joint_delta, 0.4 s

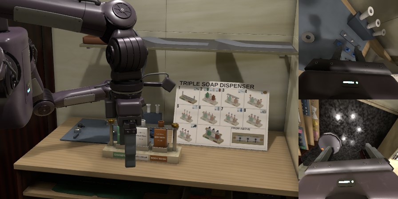R joints 0 135 -5 104 -71 42 109, 390 -470 368, 0 0 -100, 0 -100 0, 110. L joints 9 33 9 83 -12 -73 -71, 547 567 90, 30 51 -81, 89 15 43, 39. Torso joints 758. Base. Camera 304 -1304 721, 15 95 -28, 99 -16 1

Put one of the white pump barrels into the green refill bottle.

R501500499501500500500500 L647578386347475449445500 B500500500
